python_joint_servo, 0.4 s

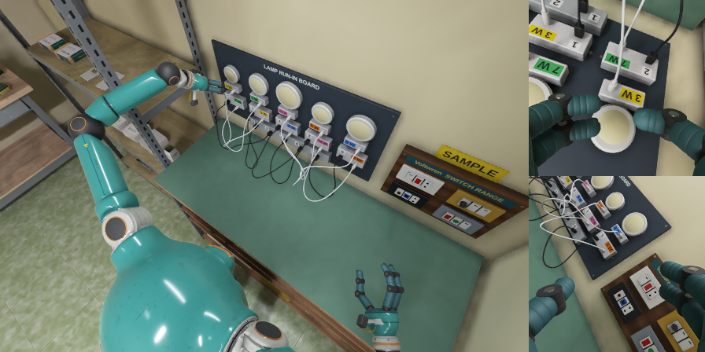R joints 50 130 -87 131 68 66 44, 381 -367 259, 80 60 7, 27 -46 85, 79, tips 0 -48 146, 12 47 147, -12 48 147. L joints 136 95 -106 88 97 -54 -51, 635 434 350, 69 -2 -72, -20 96 -22, 26, tips 0 22 130, 12 -20 130, -12 -21 131. Torso joints 435. Base. Camera 92 -286 1024, 40 39 -83, 61 -79 -7
right.servo_j([0.868, 2.268, -1.515, 2.287, 1.185, 1.144, 0.767])
right.gripper.move(0.079)
right.move_thumb(0.000, -0.048, 0.146)
right.move_index(0.012, 0.047, 0.147)
right.move_middle(-0.012, 0.048, 0.147)
left.servo_j([2.376, 1.650, -1.853, 1.541, 1.695, -0.949, -0.887])
left.gripper.move(0.026)
left.move_thumb(0.000, 0.022, 0.130)
left.move_index(0.012, -0.020, 0.130)
left.move_middle(-0.012, -0.021, 0.131)
torso.move(0.435)
base.move(0.000, 0.000, 0.000)

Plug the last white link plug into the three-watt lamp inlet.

right.gripper.move(0.080)
right.move_index(0.012, 0.048, 0.147)
right.move_middle(-0.012, 0.047, 0.146)
left.servo_j([2.402, 1.755, -1.827, 1.686, 1.664, -1.019, -0.840])
left.gripper.move(0.045)
left.move_thumb(0.000, 0.031, 0.130)
left.move_index(0.012, -0.030, 0.130)
left.move_middle(-0.012, -0.030, 0.131)
